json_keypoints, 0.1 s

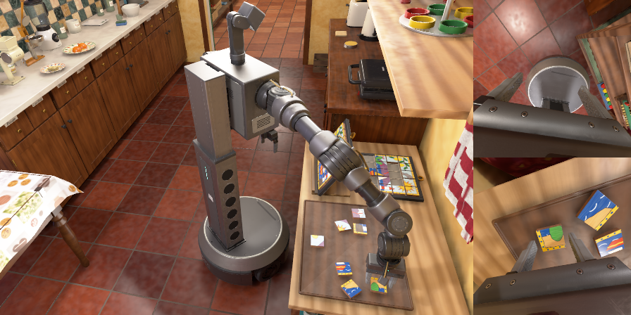R 26 -849 758, -1 0 -100, -66 75 0, 63. L 294 117 643, 0 0 -100, 0 -100 0, 110. Base. Camera -652 -1136 1826, 39 68 -63, 83 -55 -7
{"right": {"points": [26.4, -848.8, 878.0, 53.2, -879.7, 757.8, -1.9, -817.7, 758.1]}, "left": {"points": [294.4, 116.5, 763.2, 294.4, 51.5, 643.2, 294.4, 181.5, 643.2]}, "base": [0.0, 0.0, 0.000]}

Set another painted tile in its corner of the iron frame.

{"right": {"points": [26.3, -850.2, 867.2, 47.4, -873.2, 747.0, 4.8, -825.4, 747.4]}, "left": {"points": [294.6, 116.3, 763.2, 294.5, 51.4, 643.2, 294.5, 181.4, 643.2]}}
